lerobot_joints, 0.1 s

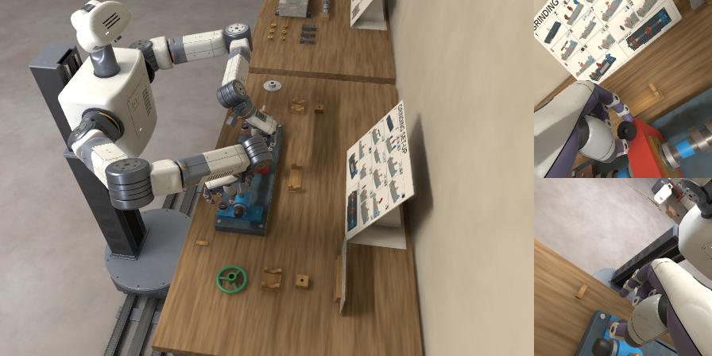R joints 119 45 -122 92 -46 108 42, 446 -280 182, 0 0 -100, -100 1 0, 22, tips 15 21 124, 15 72 125, 6 44 74, -10 40 66, -21 39 60. L joints 96 22 -91 109 59 -88 88, 534 -2 153, 0 0 -100, -100 0 0, 7, tips 4 -30 124, 23 -61 125, 6 -44 69, -10 -42 62, -21 -41 56. Torso joints 636. Base. Camera 691 -1043 1145, -10 67 -74, 99 14 0
{"right_j1.pos": 119.0, "right_j2.pos": 44.7, "right_j3.pos": -122.1, "right_j4.pos": 92.0, "right_j5.pos": -45.7, "right_j6.pos": 107.8, "right_j7.pos": 41.7, "right_grip.pos": 23, "right_thumb_x.pos": 14.6, "right_thumb_y.pos": 21.0, "right_thumb_z.pos": 124.2, "right_index_x.pos": 15.5, "right_index_y.pos": 72.3, "right_index_z.pos": 125.5, "right_middle_x.pos": 6.1, "right_middle_y.pos": 43.7, "right_middle_z.pos": 74.3, "right_ring_x.pos": -9.6, "right_ring_y.pos": 40.0, "right_ring_z.pos": 65.8, "right_little_x.pos": -21.4, "right_little_y.pos": 39.2, "right_little_z.pos": 59.9, "left_j1.pos": 95.8, "left_j2.pos": 21.8, "left_j3.pos": -90.9, "left_j4.pos": 108.5, "left_j5.pos": 58.6, "left_j6.pos": -87.6, "left_j7.pos": 87.9, "left_grip.pos": 8, "left_thumb_x.pos": 4.2, "left_thumb_y.pos": -30.4, "left_thumb_z.pos": 124.2, "left_index_x.pos": 23.4, "left_index_y.pos": -61.0, "left_index_z.pos": 125.4, "left_middle_x.pos": 6.4, "left_middle_y.pos": -44.3, "left_middle_z.pos": 68.9, "left_ring_x.pos": -9.7, "left_ring_y.pos": -42.2, "left_ring_z.pos": 61.9, "left_little_x.pos": -21.2, "left_little_y.pos": -40.7, "left_little_z.pos": 56.0, "t1.pos": 636.0, "forward.pos": 0.0, "left.pos": 0.0, "turn_left.pos": 0.0}

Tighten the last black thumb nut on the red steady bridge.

{"right_j1.pos": 119.0, "right_j2.pos": 44.7, "right_j3.pos": -122.1, "right_j4.pos": 92.0, "right_j5.pos": -45.7, "right_j6.pos": 107.8, "right_j7.pos": 41.7, "right_grip.pos": 22, "right_thumb_x.pos": 14.4, "right_thumb_y.pos": 20.7, "right_thumb_z.pos": 124.3, "right_index_x.pos": 15.3, "right_index_y.pos": 71.9, "right_index_z.pos": 125.5, "right_middle_x.pos": 6.1, "right_middle_y.pos": 43.9, "right_middle_z.pos": 74.5, "right_ring_x.pos": -9.7, "right_ring_y.pos": 40.2, "right_ring_z.pos": 65.3, "right_little_x.pos": -20.7, "right_little_y.pos": 39.0, "right_little_z.pos": 59.3, "left_j1.pos": 95.8, "left_j2.pos": 21.9, "left_j3.pos": -90.9, "left_j4.pos": 108.5, "left_j5.pos": 58.6, "left_j6.pos": -87.5, "left_j7.pos": 87.7, "left_grip.pos": 0, "left_thumb_x.pos": 9.4, "left_thumb_y.pos": -50.1, "left_thumb_z.pos": 120.3, "left_index_x.pos": 22.4, "left_index_y.pos": -43.3, "left_index_z.pos": 119.5, "left_middle_x.pos": 6.3, "left_middle_y.pos": -44.4, "left_middle_z.pos": 68.2, "left_ring_x.pos": -9.7, "left_ring_y.pos": -42.2, "left_ring_z.pos": 62.0, "left_little_x.pos": -21.5, "left_little_y.pos": -40.7, "left_little_z.pos": 55.6, "t1.pos": 636.0, "forward.pos": 0.0, "left.pos": 0.1, "turn_left.pos": 0.0}
